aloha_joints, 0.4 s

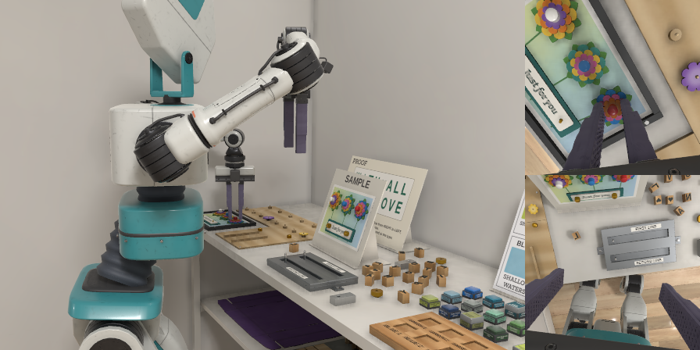R joints 122 6 -84 82 -59 103 -98, 371 31 304, 0 0 -100, 0 -100 0, 128. L joints 64 107 -77 120 90 -76 98, 274 493 25, 0 0 -100, 99 -10 0, 23. Torso joints 301. Base. Camera 60 -1370 448, 16 98 -15, 99 -16 0
[1.120, 1.872, -1.345, 2.101, 1.576, -1.323, 1.710, 0.18, 2.131, 0.106, -1.459, 1.436, -1.028, 1.791, -1.717, 1.00, 0.301, 0.000, 0.000, 0.000]

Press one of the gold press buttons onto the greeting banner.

[1.127, 1.877, -1.323, 2.106, 1.591, -1.347, 1.710, 0.22, 2.132, 0.106, -1.459, 1.436, -1.028, 1.791, -1.717, 1.00, 0.301, 0.000, 0.000, 0.000]
